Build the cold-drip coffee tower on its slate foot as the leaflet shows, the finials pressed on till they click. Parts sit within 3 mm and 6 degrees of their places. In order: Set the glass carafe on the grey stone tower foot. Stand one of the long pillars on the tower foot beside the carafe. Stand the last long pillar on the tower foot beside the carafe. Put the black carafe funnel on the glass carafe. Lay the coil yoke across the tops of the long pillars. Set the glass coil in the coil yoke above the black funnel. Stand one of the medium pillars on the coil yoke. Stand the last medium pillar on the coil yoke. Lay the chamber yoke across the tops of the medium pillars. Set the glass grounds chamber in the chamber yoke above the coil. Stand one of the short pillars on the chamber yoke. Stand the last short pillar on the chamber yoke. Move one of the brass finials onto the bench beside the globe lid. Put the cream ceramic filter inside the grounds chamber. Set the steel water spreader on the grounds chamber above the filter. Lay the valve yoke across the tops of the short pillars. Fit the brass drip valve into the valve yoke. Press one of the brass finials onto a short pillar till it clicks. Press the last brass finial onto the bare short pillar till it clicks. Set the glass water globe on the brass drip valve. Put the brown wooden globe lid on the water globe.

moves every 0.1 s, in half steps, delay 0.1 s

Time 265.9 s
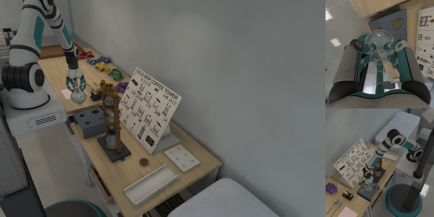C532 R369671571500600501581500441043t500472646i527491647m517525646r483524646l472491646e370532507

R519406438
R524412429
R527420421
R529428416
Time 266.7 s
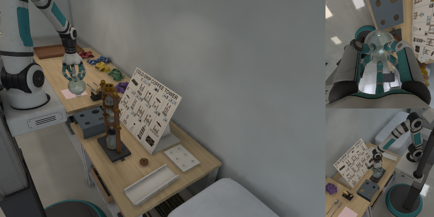C532 R382637541500600501581501441043t500472646i528491647m517525646r483524646l472491646e373509466

R565428438
R571428446
R579430456
R585430464
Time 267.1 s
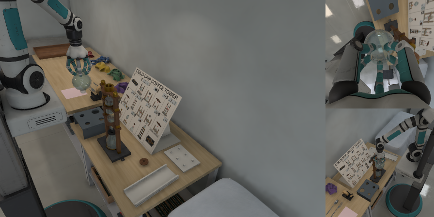C532 R396622528500600501581501441043t500472646i528491647m517525646r483524646l472491646e371506446

R589430473
R594432480
R596434481
R594438482m484473483
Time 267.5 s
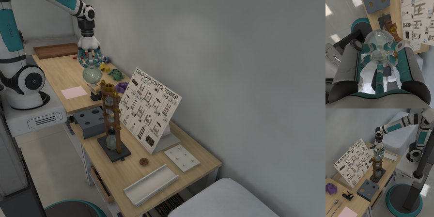C532 R415608523500600501581501441043t500472646i528491647m517525646r483524646l472491646e369506441

R588452482
R578474484
R550500490i471511482r515476484
R521516493
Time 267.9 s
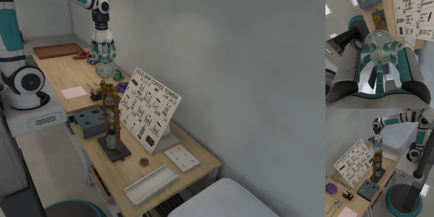C532 R432600520500600500581501441043t500472646i528491647m517524646r483524646l472491646e371506444

R503514497
R499504498
hold
hold
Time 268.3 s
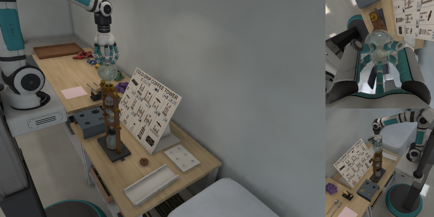C532 R433603520500600500581500441043t500472646i528491647m517524646r483524646l472491646e372506446

hold
R500506496
R500512496
R498516496
R498518496
R500520496
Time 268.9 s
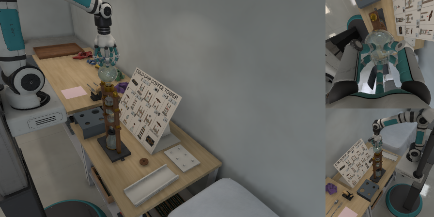C532 R433606520500600500581500441043t500472646i528491647m517524646r483524646l472491646e373506446

R500518496
R501516497
R499514498
R498508496
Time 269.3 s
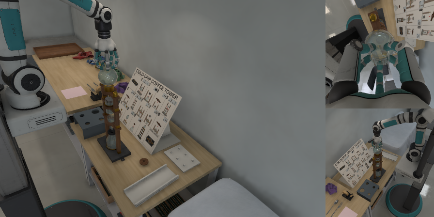C532 R433610520500600500581500441043t500472646i528491647m517524646r483524646l472491646e374506448

hold
R500498496
hold
hold
hold
